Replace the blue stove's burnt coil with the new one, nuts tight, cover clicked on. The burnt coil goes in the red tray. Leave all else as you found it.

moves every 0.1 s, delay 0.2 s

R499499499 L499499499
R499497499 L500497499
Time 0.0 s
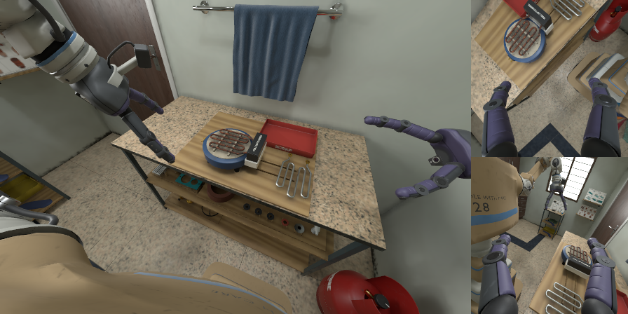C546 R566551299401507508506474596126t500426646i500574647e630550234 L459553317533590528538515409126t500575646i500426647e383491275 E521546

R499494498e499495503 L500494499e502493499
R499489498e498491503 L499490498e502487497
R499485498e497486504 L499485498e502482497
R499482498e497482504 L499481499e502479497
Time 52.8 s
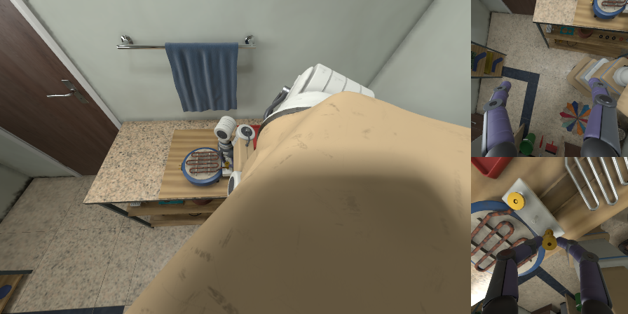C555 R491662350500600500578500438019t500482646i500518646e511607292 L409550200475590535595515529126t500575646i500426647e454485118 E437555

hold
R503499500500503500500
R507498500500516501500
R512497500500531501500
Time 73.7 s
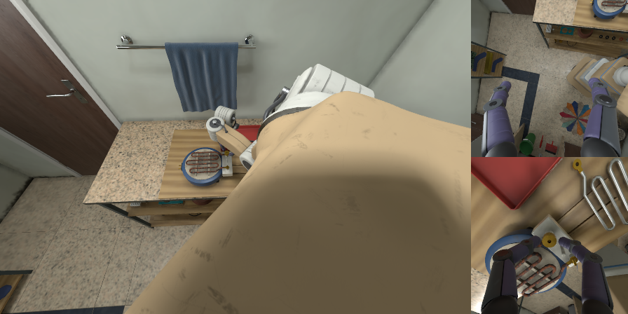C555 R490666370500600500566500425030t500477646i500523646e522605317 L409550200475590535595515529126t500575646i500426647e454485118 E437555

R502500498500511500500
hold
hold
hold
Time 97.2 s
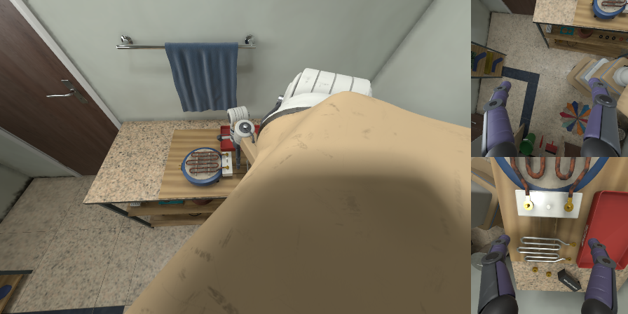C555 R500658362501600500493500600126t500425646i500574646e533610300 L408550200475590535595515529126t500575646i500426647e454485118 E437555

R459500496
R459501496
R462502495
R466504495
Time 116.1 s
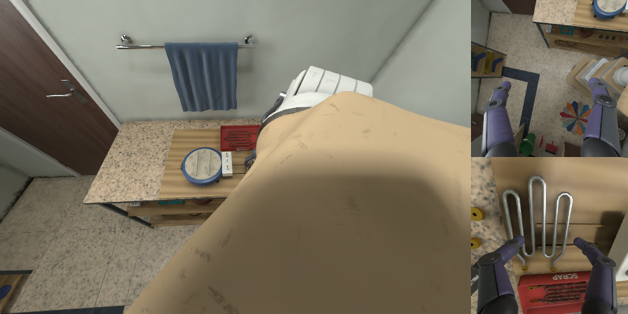C555 R529680358489599499401489495083t500450646i500549647e528611293 L408550200475590535595515529126t500575646i500426647e456484119 E437555

R501507500
R500515500
R500517500
R500515500
R500513500
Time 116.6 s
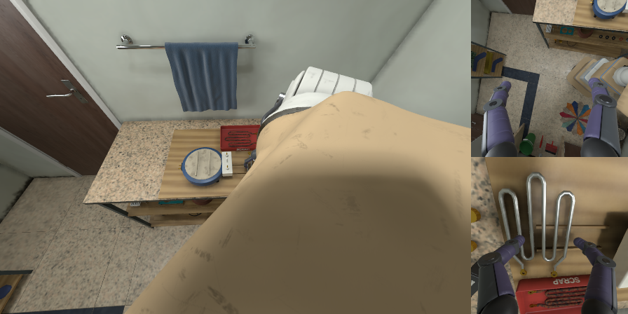C555 R528685358489599499401489495083t500450646i500549647e530611294 L408550200475590535595515529126t500575646i500426647e456484119 E437555

R500510499
R501505499
hold
R501500500t500498500
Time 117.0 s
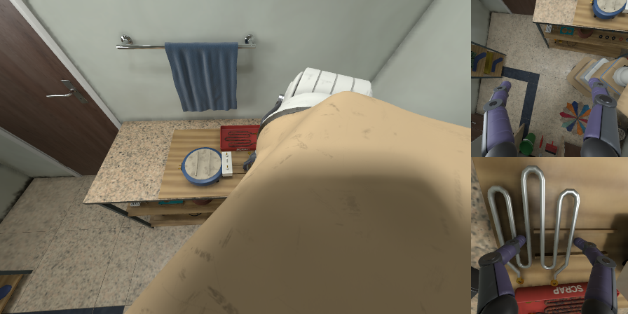C555 R528690358489599499401489495081t500451646i500549647e534611295 L408550200475590535595515529126t500575646i500426647e456484119 E437555

hold
Rt500498500
Rt500498500
Rt500509500i500490500
Rt500507500i500489500
Rt500516499i500476498
Rt500526496i500462492
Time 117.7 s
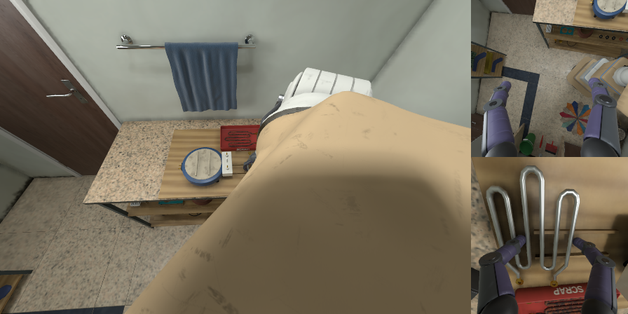C555 R528690358489599499401489495077t500453646i500546647e534611294 L408550200475590535595515529126t500575646i500426647e456484119 E437555

Rt500528495i500459490
Rt500531494i500457488
Rt500531494i500457488
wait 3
R501496500
R501488500
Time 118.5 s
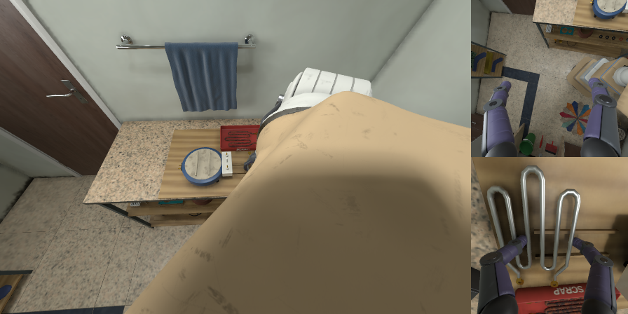C555 R528690358490599499401490495073t500455646i500544647e534611294 L408550200475590535595515529126t500575646i500426647e456484119 E437555

R501483500
R501485499
R501488500t500487504i500518506
Rt500477506i500533510
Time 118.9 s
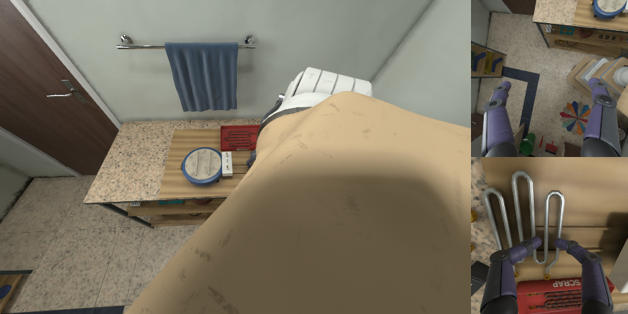C555 R528685359490599500401490495010t500482641i500509638e532611294 L408550200475590535595515529126t500575646i500426647e456484119 E437555

Ri500531508
Rt500491501
hold
R502498499500500498500 L502501498
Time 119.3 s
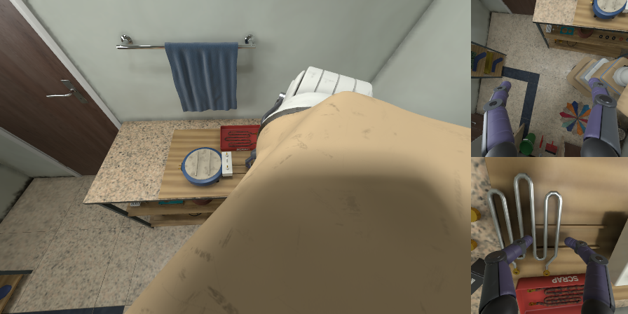C555 R528683358489599499401489495057t500462646i500536647e529611293 L408550200475590535595515529126t500575646i500426647e456484119 E437555

R501494499500500493500
R500492499501500490500
hold
R501499499500500499500
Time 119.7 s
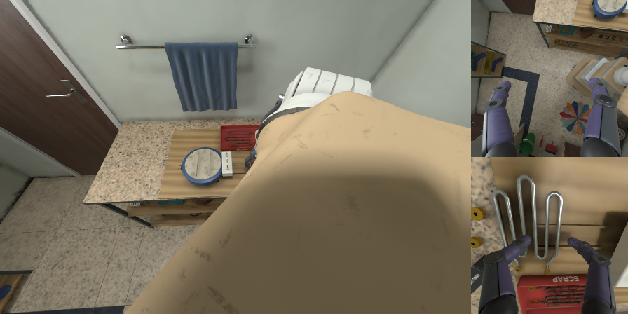C555 R528681358497600499400497495061t500461646i500539647e532611292 L408550199475590535595515529126t500575646i500426647e456484119 E437555

hold
hold
hold
R509502501500499505500t500498500i500502500
R517505502500499509500t500486500i500514500
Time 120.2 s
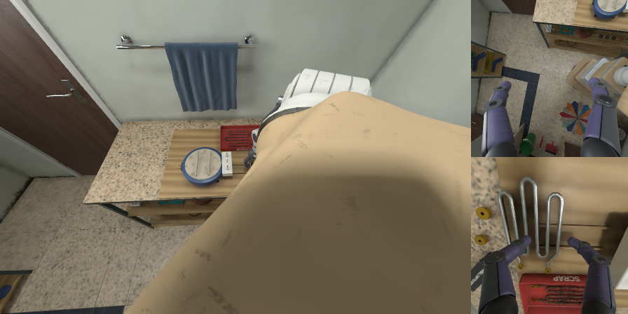C555 R528680358500600500400500495061t500461646i500539647e535611291 L408550199475590535595515529126t500575646i500426647e456484119 E437555

R520507502500499510500t500474500i500526500
R521508503500500509500t500469500i500532500
R520507503500500505500t500479499i500523499
R516505502t500489499
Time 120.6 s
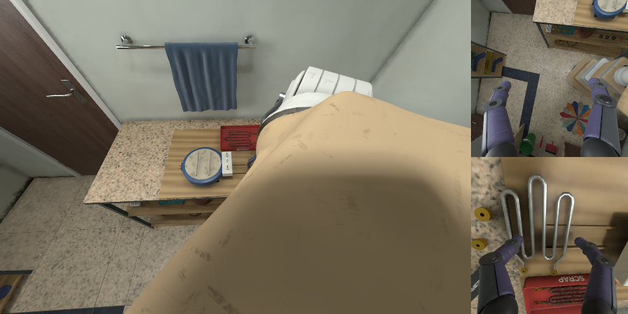C555 R534683359488599499401488494099t500441647i500557648e530611294 L408550199475590535595515529126t500575646i500426647e456484119 E437555

R511503500
R505501499500500500500t500499500
hold
R501499500t500501500
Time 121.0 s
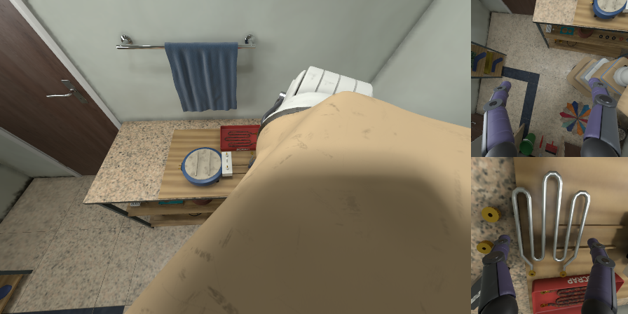C555 R539685359486599499401486494126t500425646i500574647e532611298 L408550199475590535595515529126t500575646i500426647e455484119 E437555

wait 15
R502499499
hold
R501499500
hold
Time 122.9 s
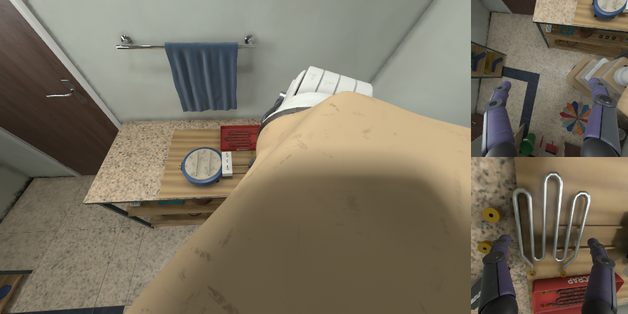C555 R539685359486599499401486494126t500426646i500574647e532611298 L408550199475590535595515529126t500575646i500426647e456484119 E437555

hold
R501507499
R500514499
R500514500
R500511500
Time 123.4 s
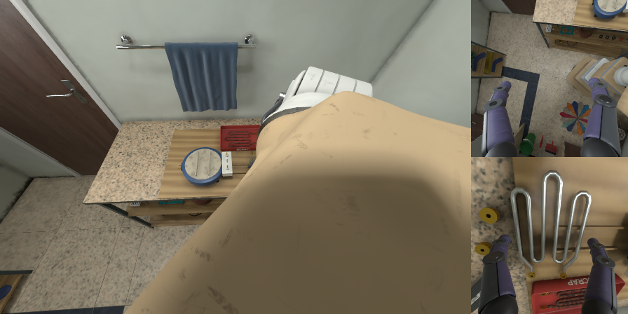C555 R538687359486599499401485494126t500426646i500574647e533611298 L408550199475590535595515529126t500575646i500426647e456484119 E437555

R500507499
hold
hold
hold
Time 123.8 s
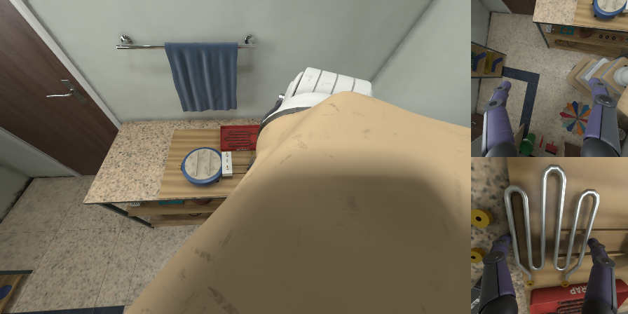C555 R538691359486599499401486494126t500426646i500574647e536611298 L408550199475590535595515529126t500575646i500426647e455484119 E437555

hold
Rt500505500i500494500
Rt500507501i500496501
Rt500512504i500482505
Rt500522505i500465506
Rt500530505i500451504
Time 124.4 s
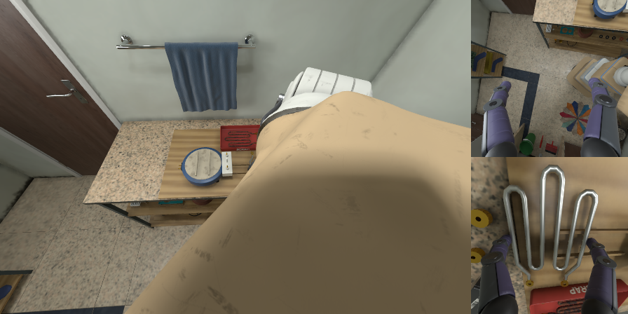C555 R538691359486599499401486494126t500429646i500571647e536611298 L408550199475590535595515529126t500575646i500426647e455484119 E437555

hold
Rt500530504i500451502
hold
R501499500
R502492500
R502485500
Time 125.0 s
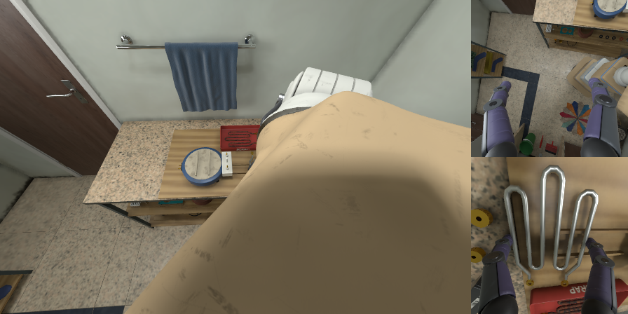C555 R538691359486599499401486494122t500431648i500569648e536611298 L408550200475590535595515529126t500575646i500426647e455484119 E437555

R501483499
R501484499
R501489500 L503499498500500500500
hold
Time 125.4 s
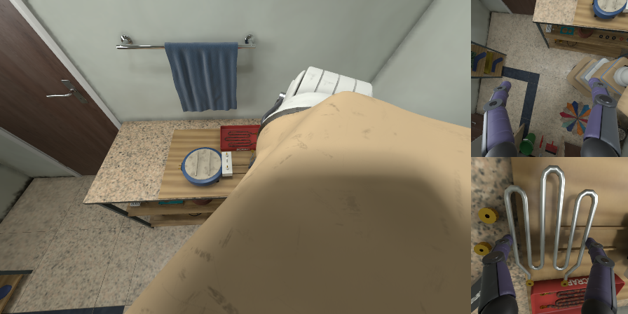C555 R538685359486599500401486494122t500431648i500569648e532611298 L408550199475590535595515529126t500575646i500426647e455484119 E437555

hold
hold
L503500499
hold
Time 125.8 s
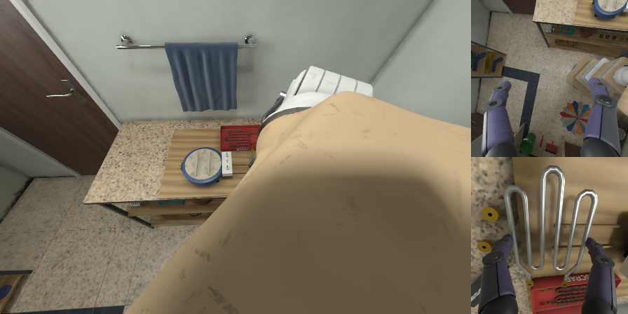C555 R538684359486599499401486494122t500431648i500569648e531611298 L408550199475590535595515529126t500575646i500426647e456484119 E437555

hold
hold
R502487500500510499500
R501475500500523498500
R500468500499536498500
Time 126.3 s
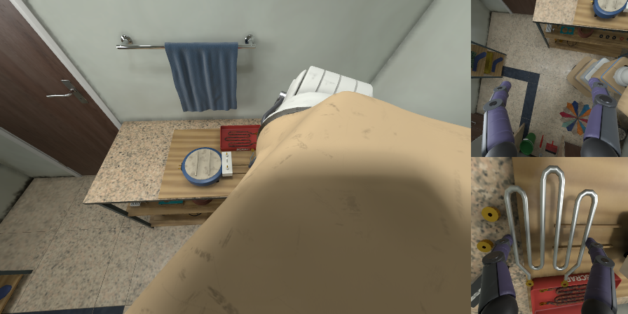C555 R538684359486599499401486494122t500431648i500569648e531611298 L408551200475590535595515529126t500575646i500426647e456484119 E437555

R499466499498545497500
R495467500497550497500
R491471500497551498500
R482478501497550499500
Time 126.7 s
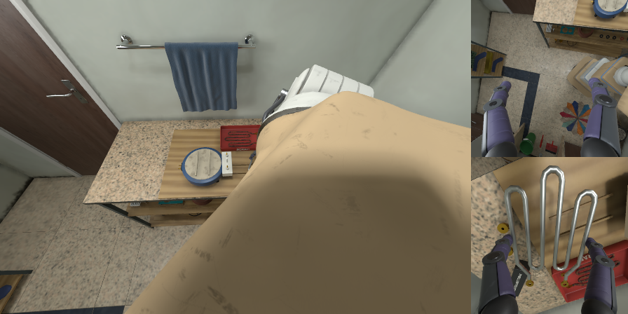C555 R538671359490599504410490542122t500431648i500569648e523610294 L408551200475590535595515529126t500575646i500426647e456484119 E437555

R473485502496549499500
R463492502496541500500
R454498502498530500500
R446500502499517501500
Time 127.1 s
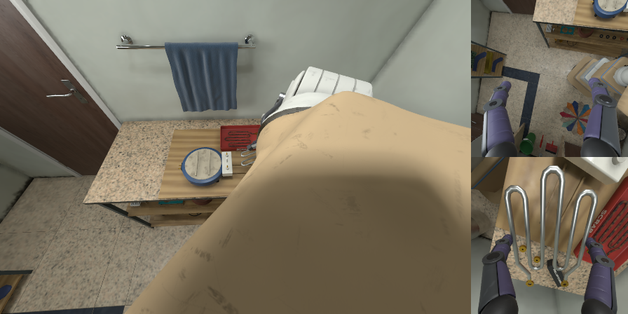C555 R529661360497600504465495594122t500431648i500569648e528611289 L408551200475590535595515529126t500575646i500426647e456484119 E437555

R443500502
R443500502500500501500
R443500502
R443500503
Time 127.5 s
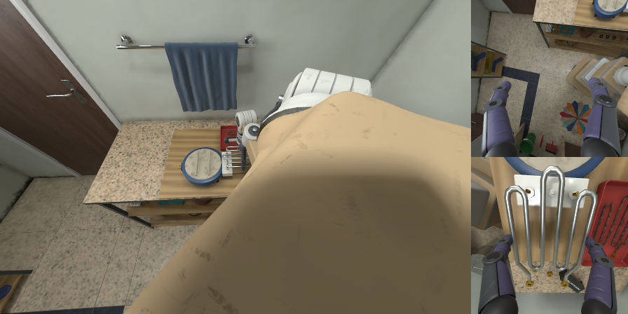C555 R506661361498600502493498600122t500431648i500569648e531611293 L408551200475590535595515529126t500575646i500426647e456484119 E437555

R442500504
R444500503
R449502503
R464506502
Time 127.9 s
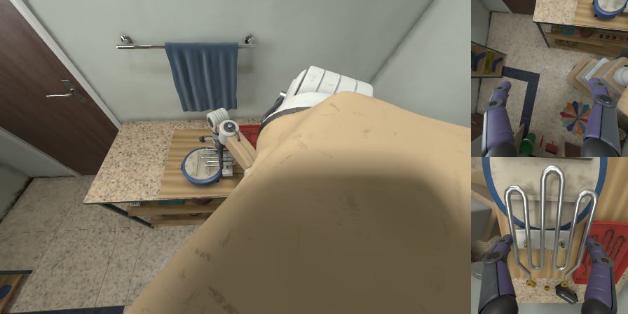C555 R480661362499600502494498600122t500431648i500569648e524609304 L408551199475590535595515529126t500575646i500426647e456484119 E437555

R480509501
R492507500
hold
hold
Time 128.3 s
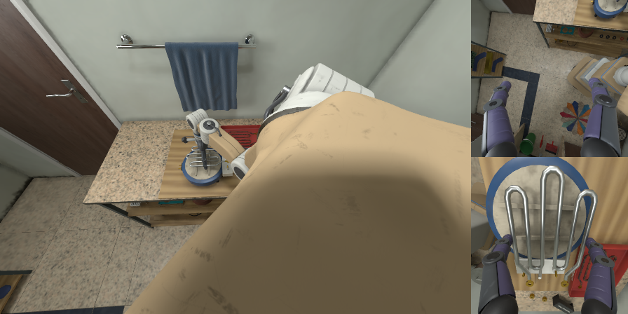C555 R463664363499600502493498600122t500431648i500569648e516606310 L408551199475590535595515529126t500575646i500426647e457484119 E437555

hold
hold
R501500493
R501501487499499501500
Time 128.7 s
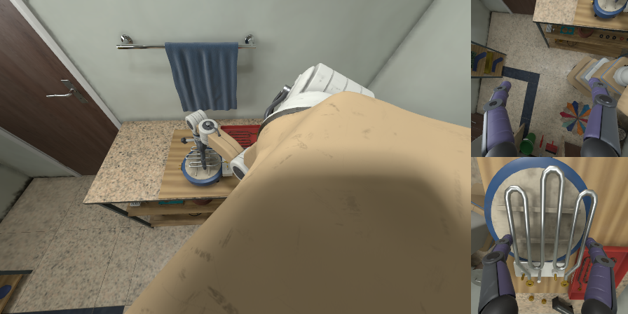C555 R463664363498600502493497600122t500431648i500569648e515606311 L408551199475590535595515529126t500575646i500426647e456484119 E437555

R502503487
R502505490
R501506494
R502508497
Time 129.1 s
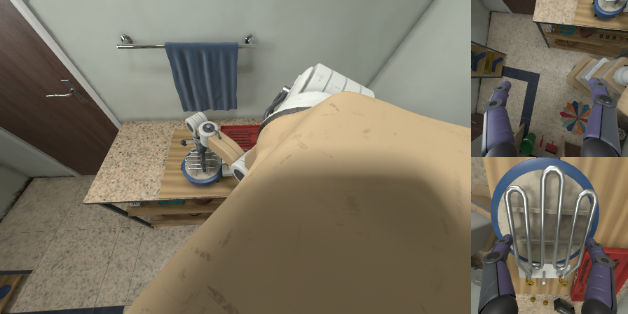C555 R463665359497600502492498600122t500431648i500569648e516607308 L408551199475590535595515529126t500575646i500426647e456484119 E437555

R502509498
R502509498
R501506499
hold
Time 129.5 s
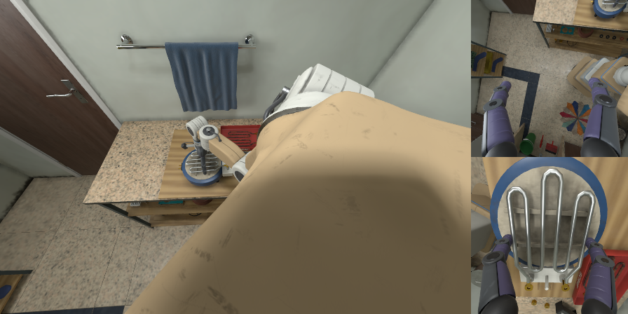C555 R463669358498600501492498600122t500431648i500569648e517607307 L408551199475590535595515529126t500575646i500426647e456484119 E437555

hold
hold
hold
Rt500515503i500476504
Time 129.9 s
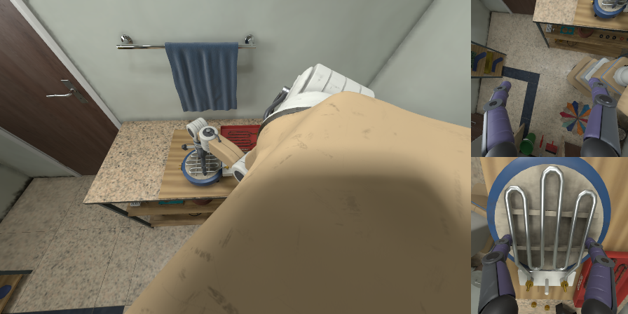C555 R463670358497600502492498600122t500430647i500568648e516607308 L408551199475590535595515529126t500575646i500426647e456484119 E437555

Rt500499500i500500501
Rt500498500i500502500
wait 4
Ri500499501
R502497499
R502492498
R502488498t500501501i500499500
R501488498t500499500i500500499
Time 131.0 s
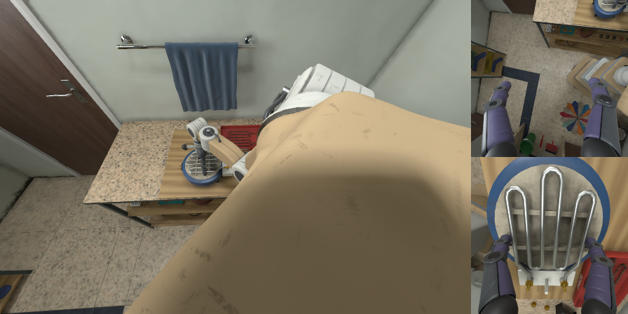C555 R463670358497600502492498600126t500427647i500571648e516607307 L408551199475590535595515529126t500575646i500426647e456484119 E437555

R501492499i500502498
R502496499t500498499i500503499
R502499499i500503499
Rt500499499i500502499
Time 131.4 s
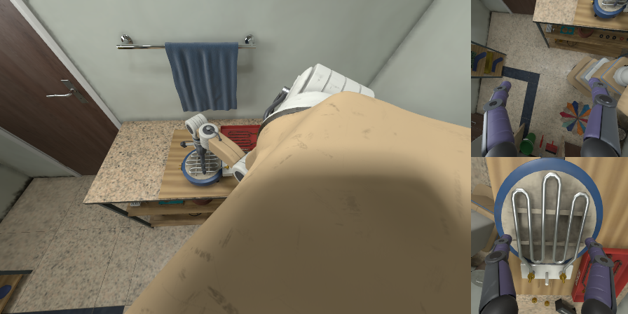C555 R462665358497600502492498600126t500427647i500570648e517607307 L408551199475590535595515529126t500575646i500426647e456484119 E437555

hold
Ri500501500
Ri500501500
R502501498
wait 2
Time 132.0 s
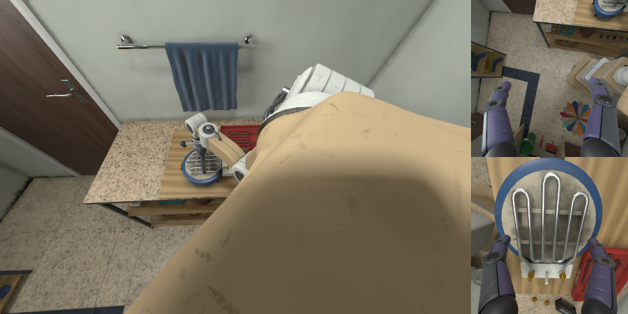C555 R463665358497600502492498600126t500426646i500574647e517607307 L408551199475590535595515529126t500575646i500426647e456484119 E437555

hold
R508495499t500512500i500488500
R515491500
R523491501t500511499i500489499
R530493502t500507499i500490499
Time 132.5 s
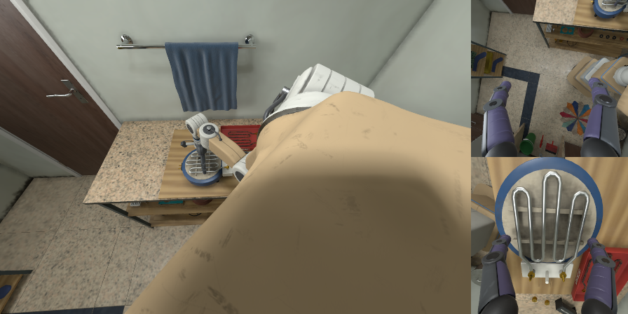C555 R464664358497600502492498600126t500429647i500571647e517607307 L408551199475590535595515529126t500575646i500426647e456484119 E437555

R537496502t500506500i500489500
R541499503500501500500t500505500i500488500
R543500503500506500500t500505500i500488500
R545501503499510500500t500507500i500488500
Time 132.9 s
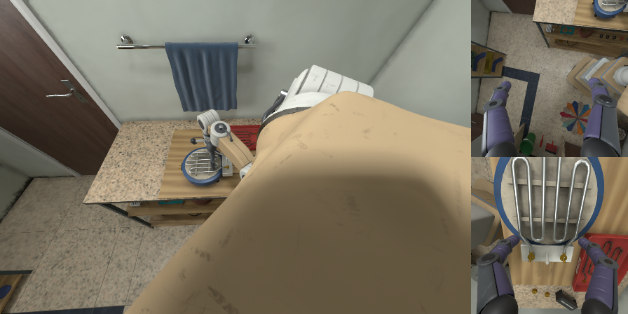C555 R476661359497600502492498600097t500442646i500555646e523609303 L408551199475590535595515529126t500575646i500426647e456484119 E437555

R545501503499515499500t500508500i500488500
R543501503499519499500t500508500i500488500
R544500504499522500500t500508500i500488500
R545500503499525500500t500508500i500489500
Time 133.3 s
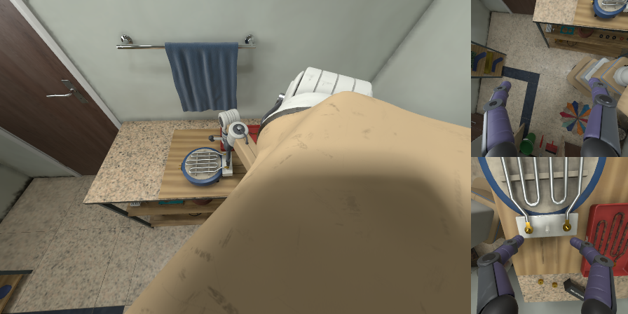C555 R495661361497600501507499600075t500450646i500541647e529611297 L408551199475590535595515529126t500575646i500426647e456484119 E437555

R544501503499528500500t500508500i500495500
R543501504500530499500t500511500i500496500
R544501504500531499500t500512500
R545500505499531499500t500502500i500495499
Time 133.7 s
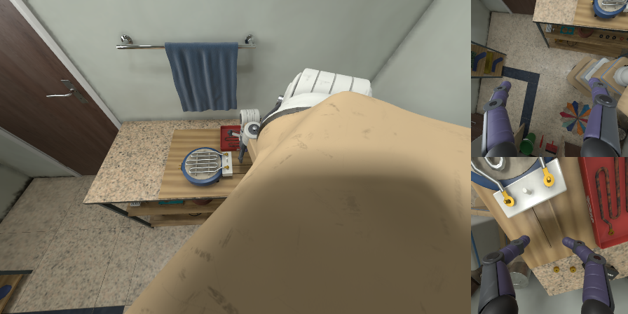C555 R514661363497600501543500590052t500460646i500529647e533611294 L408551200475590535595515529126t500575646i500426647e456484119 E437555

R545500504499531500500t500509498i500482495
R545501504499532499500t500505499i500494499
R544501504499530499500t500515496i500484495
R545501504500529499500t500500501i500510503
